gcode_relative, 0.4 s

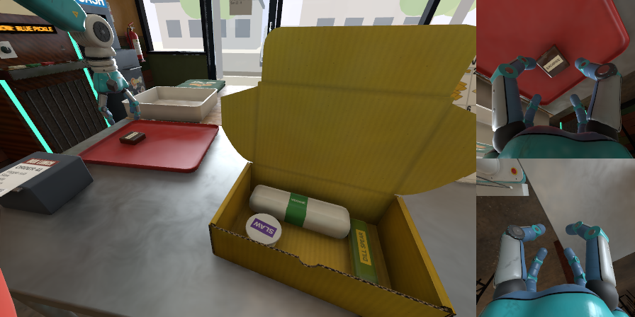R 352 -271 175, 20 9 -98, 71 -70 8, 46, tips 0 -30 123, 29 0 123, 0 29 123, -30 0 123. L 403 655 95, 1 2 -100, -91 -41 -2, 79, tips 0 46 123, 46 0 123, 0 -46 123, -46 0 123. Base. Head 34 34. Camera 150 50 302, 69 46 -56, 56 -83 0

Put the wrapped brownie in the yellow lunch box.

T1 G91 G1 X0.0 Y0.0 Z0.0 A0.0 B0.0 C0.0 S46.2
T2 G91 G1 X0.4 Y12.8 Z-0.8 A0.2 B-0.3 C-0.5 S78.7
